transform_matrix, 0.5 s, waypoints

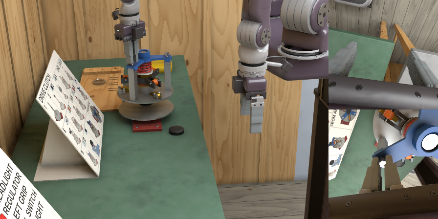R 511 -185 247, 0 1 -100, -77 -64 0, 12. L 230 330 250, 0 0 -100, 0 100 0, 94. Base. Camera 537 1544 856, -7 -90 -42, -100 9 -3
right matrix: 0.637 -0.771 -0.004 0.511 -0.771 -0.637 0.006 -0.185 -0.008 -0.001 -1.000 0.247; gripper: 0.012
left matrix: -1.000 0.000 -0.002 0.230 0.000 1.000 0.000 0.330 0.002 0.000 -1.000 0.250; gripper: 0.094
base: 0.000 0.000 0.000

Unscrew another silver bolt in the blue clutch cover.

right matrix: 0.894 -0.448 -0.008 0.511 -0.448 -0.894 0.004 -0.187 -0.009 0.000 -1.000 0.249; gripper: 0.000
left matrix: -1.000 0.000 -0.001 0.230 0.000 1.000 0.001 0.330 0.001 0.001 -1.000 0.250
